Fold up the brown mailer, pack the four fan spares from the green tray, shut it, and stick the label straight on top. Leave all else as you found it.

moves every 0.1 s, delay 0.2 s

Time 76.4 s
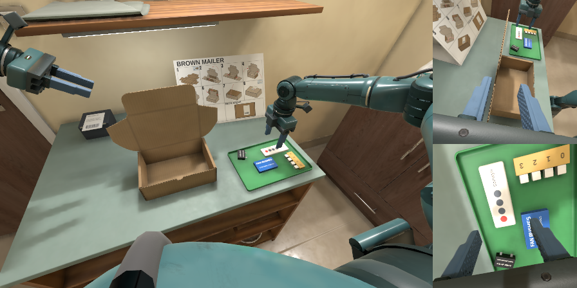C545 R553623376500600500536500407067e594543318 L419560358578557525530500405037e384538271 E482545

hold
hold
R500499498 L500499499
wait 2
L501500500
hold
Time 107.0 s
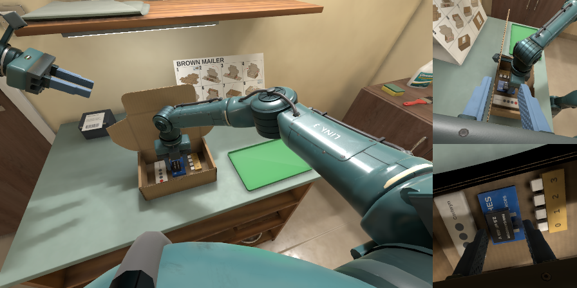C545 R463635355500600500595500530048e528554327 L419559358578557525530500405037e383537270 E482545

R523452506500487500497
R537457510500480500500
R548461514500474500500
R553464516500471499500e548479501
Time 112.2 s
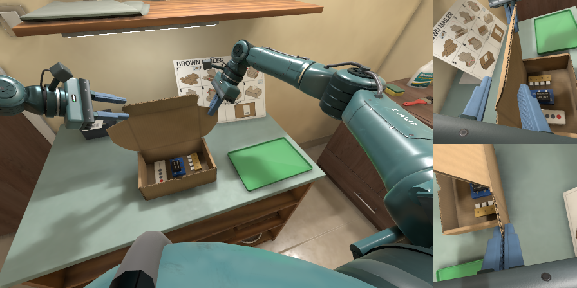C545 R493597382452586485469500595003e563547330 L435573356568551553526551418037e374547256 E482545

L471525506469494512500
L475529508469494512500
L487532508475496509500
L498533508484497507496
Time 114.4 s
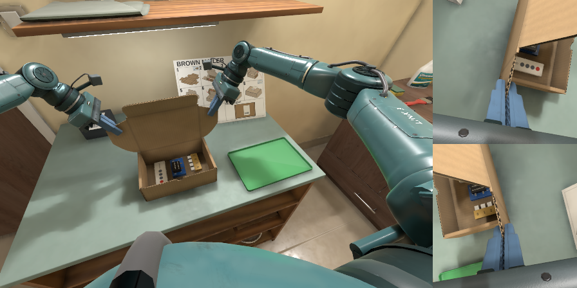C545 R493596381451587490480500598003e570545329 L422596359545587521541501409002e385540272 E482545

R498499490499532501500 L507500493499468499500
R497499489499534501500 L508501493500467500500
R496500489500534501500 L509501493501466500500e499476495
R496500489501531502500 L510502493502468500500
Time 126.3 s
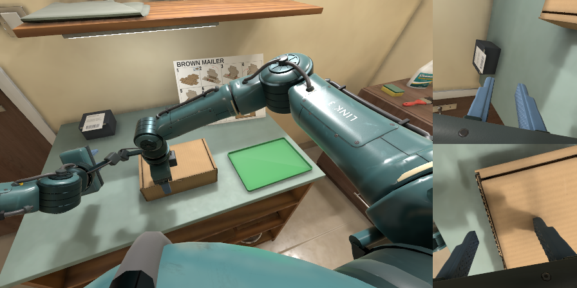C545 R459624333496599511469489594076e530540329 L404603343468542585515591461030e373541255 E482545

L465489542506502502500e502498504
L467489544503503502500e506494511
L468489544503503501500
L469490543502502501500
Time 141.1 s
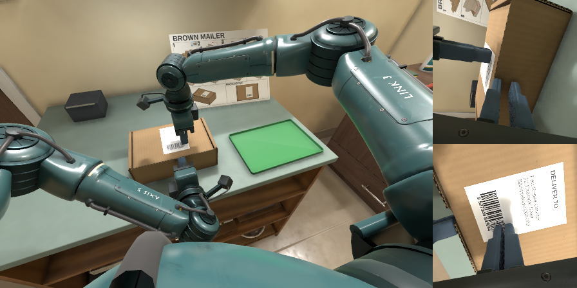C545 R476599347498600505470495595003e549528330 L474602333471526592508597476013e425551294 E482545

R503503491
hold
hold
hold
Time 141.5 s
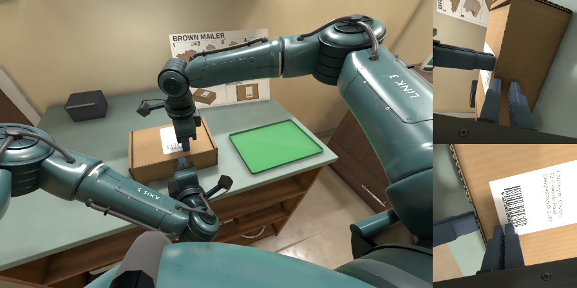C545 R477599343499600504469496595003e550527330 L474602333471526592508597476012e425551294 E482545

R500497500499500500500 L500497496499500500512
R501490500499500500507e500493499 L498493490497500499520
R503479501e504488498 L490486485494500498500
R507473501500500500515e508485497 L480481484490500497517
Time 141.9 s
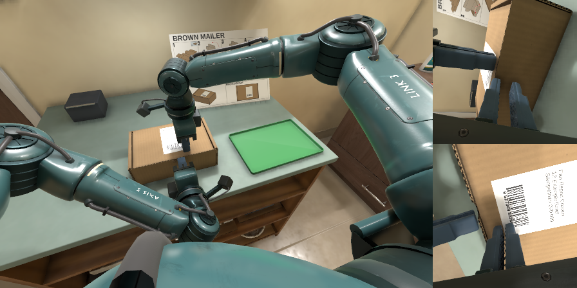C545 R477598342499600503469497595004e550527330 L474601332471527592508596475019e425551294 E482545

R515475504 L469478487486500496500
R524479507500500500509e512494499 L460477491484500495500e444468477
R531485509e530494495 L455478494485500495500e441468469
R534488509500500500509e533494494 L454481496486500495505e443472459
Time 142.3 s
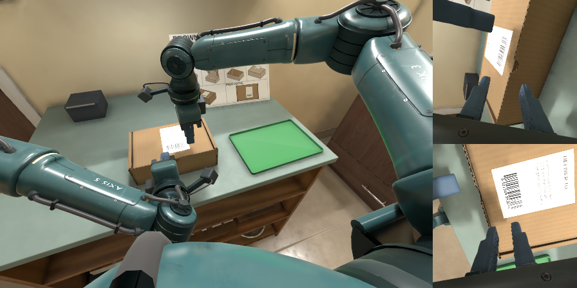C545 R482588344499600503469497595023e554522329 L464593326473543586513590459041e413544291 E482545

R537488510500500500500e534496493 L452485498487500496500e447478453
R536488510500500500510e532497492 L450488501489500496503e453482449
R536489510 L450491502490499497500
R536488510500500500505 L450491503490500497500
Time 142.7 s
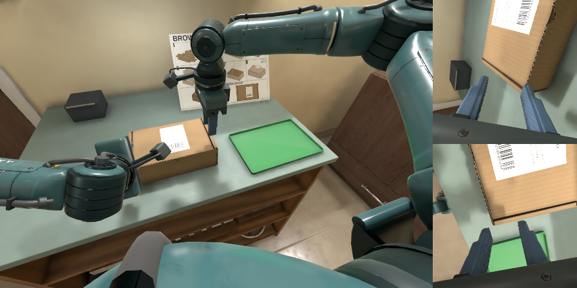C545 R496582347499600503470497595041e568520327 L444586325476561576518579442049e388532274 E482545

R534489509 L451492503490500497500
R531490509 L454493503491500497500
R524492507500500499500 L465495502493500498500
R516495505 L478496502496500499500
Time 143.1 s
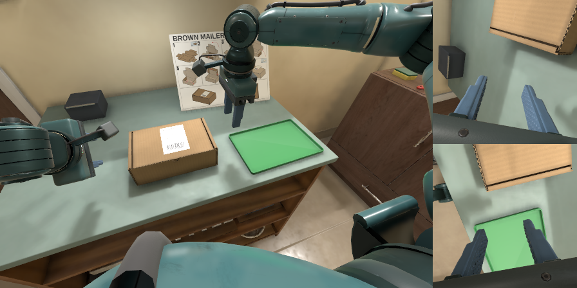C545 R511578351498600503469497595050e581520322 L422582326479572566522569431049e373528253 E482545

R508498502 L489498501
L496500500499499500500
hold
hold
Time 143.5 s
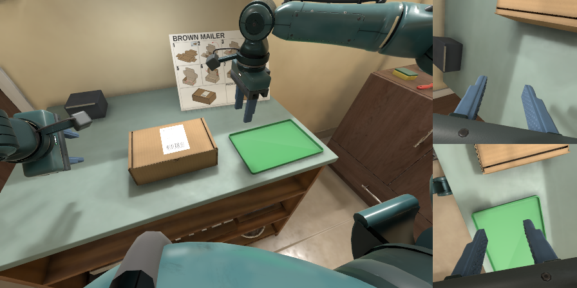C545 R517576353499600503469497595050e586520320 L414581327481576562523565427049e369528244 E482545

hold
hold
L500500500
hold
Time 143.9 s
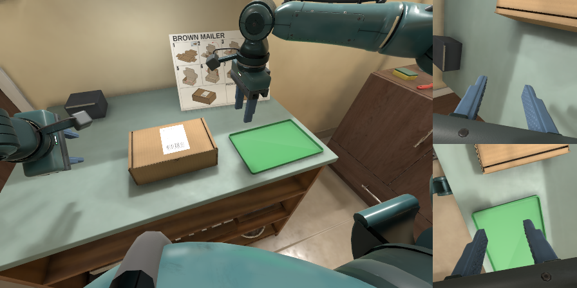C545 R517576353499600503469497595050e586520320 L414581327480576561524564427049e369528244 E482545

hold
hold
hold
hold
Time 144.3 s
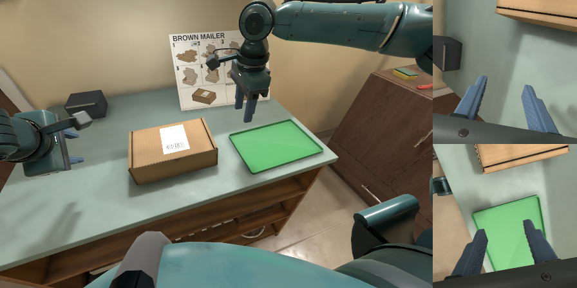C545 R517576353499600503469497595050e586520320 L414581327480576561524564427049e369528244 E482545

done
